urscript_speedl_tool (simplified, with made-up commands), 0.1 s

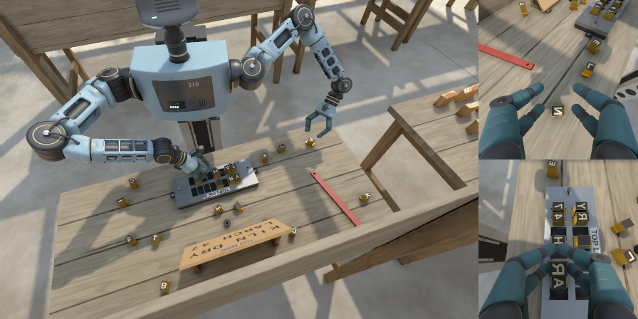R -152 835 501, 52 84 17, 32 0 -95, 0, tips 19 -10 128, 19 6 127, -19 19 131, -19 -20 131. L 322 824 682, -42 74 -53, -79 0 62, 41, tips 19 29 131, 19 -29 131, -19 -29 131, -19 29 131. Base. Camera 1791, -1 84 55, 100 1 0

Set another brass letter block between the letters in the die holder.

right: speedl(in_tool([-0.012, 0.000, 0.018, 0.00, 0.00, 0.00]), a=5)
right: rq_move(255)
right: set_thumb([0.000, 0.000, 0.000])
right: set_index([0.000, 0.000, 0.000])
right: set_middle([0.000, 0.000, 0.000])
right: set_ring([0.000, 0.000, 0.000])
left: speedl(in_tool([-0.021, -0.009, 0.020, 0.00, 0.00, 0.00]), a=5)
left: rq_move(160)
left: set_thumb([0.000, 0.000, 0.000])
left: set_index([0.000, 0.000, 0.000])
left: set_middle([0.000, 0.000, 0.000])
left: set_ring([0.000, 0.000, 0.000])
set_base([0.000, 0.000, 0.00])
